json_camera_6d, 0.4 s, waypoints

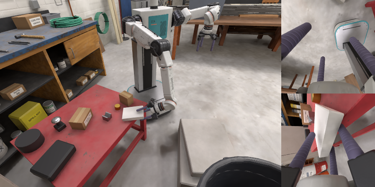R -1 158 1082, -89 36 28, 23 -17 96, 71. L 536 -386 1208, 4 79 61, -89 31 -35, 116. Camera 804, -4 -79 -61
{"right": {"position": [-0.001, 0.158, 1.082], "rotation": [-0.392, -0.917, -0.069, 0.234, -0.172, 0.957], "gripper": 0.071}, "left": {"position": [0.536, -0.386, 1.208], "rotation": [0.462, 0.527, -0.713, -0.886, 0.308, -0.346], "gripper": 0.116}}

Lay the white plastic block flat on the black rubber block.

{"right": {"position": [-0.010, 0.121, 1.053], "rotation": [-0.392, -0.918, -0.067, 0.237, -0.171, 0.956], "gripper": 0.071}, "left": {"position": [0.536, -0.386, 1.208], "rotation": [0.462, 0.526, -0.715, -0.886, 0.308, -0.346], "gripper": 0.116}}
